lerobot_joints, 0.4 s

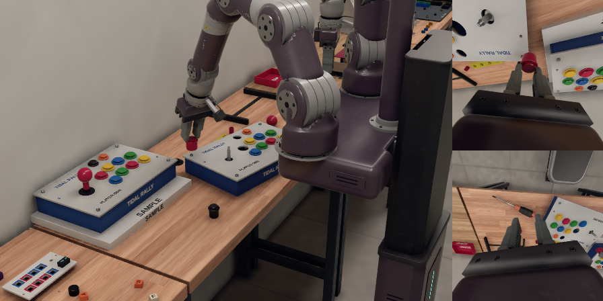R joints 51 1 32 111 0 36 -66, 257 -427 251, 0 0 -100, -26 97 0, 32. L joints -26 30 35 86 4 9 -5, 488 -22 142, 30 -16 -94, 46 89 0, 26. Torso joints 838. Base. Camera -410 1328 893, 45 -77 -44, -87 -50 -1
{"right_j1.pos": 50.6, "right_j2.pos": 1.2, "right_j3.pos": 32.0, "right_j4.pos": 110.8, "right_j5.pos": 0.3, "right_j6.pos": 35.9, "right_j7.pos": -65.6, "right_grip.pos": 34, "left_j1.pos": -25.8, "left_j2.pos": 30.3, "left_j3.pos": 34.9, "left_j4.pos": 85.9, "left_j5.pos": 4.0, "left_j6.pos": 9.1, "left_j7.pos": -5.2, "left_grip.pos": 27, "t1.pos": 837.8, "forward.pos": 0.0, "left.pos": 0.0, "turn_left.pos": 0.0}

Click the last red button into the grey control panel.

{"right_j1.pos": 50.7, "right_j2.pos": 1.1, "right_j3.pos": 32.0, "right_j4.pos": 110.8, "right_j5.pos": 0.3, "right_j6.pos": 35.9, "right_j7.pos": -65.8, "right_grip.pos": 34, "left_j1.pos": -32.1, "left_j2.pos": 30.3, "left_j3.pos": 35.8, "left_j4.pos": 86.2, "left_j5.pos": 6.3, "left_j6.pos": 7.5, "left_j7.pos": -7.6, "left_grip.pos": 0, "t1.pos": 837.8, "forward.pos": 0.1, "left.pos": -0.2, "turn_left.pos": 0.0}
